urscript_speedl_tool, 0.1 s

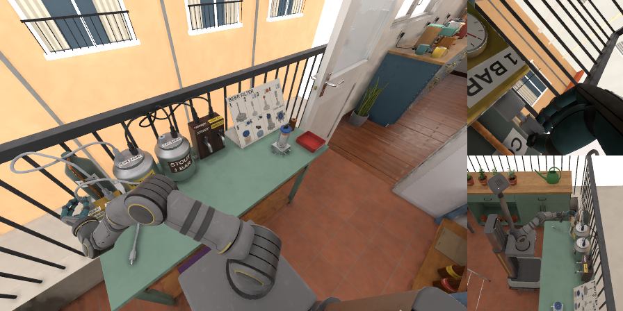R -556 569 310, -30 0 95, -95 0 -30, 11, tips 13 24 105, 18 48 105, 4 47 105. Base. Camera 1490, 0 73 69, 100 0 0

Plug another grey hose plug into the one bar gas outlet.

speedl(in_tool([0.011, -0.003, 0.008, 0.00, 0.00, 0.00]), a=5)
rq_move(255)
set_thumb([0.000, 0.000, 0.000])
set_index([0.000, 0.000, 0.000])
set_middle([0.000, 0.000, 0.000])
set_base([0.000, 0.000, 0.00])
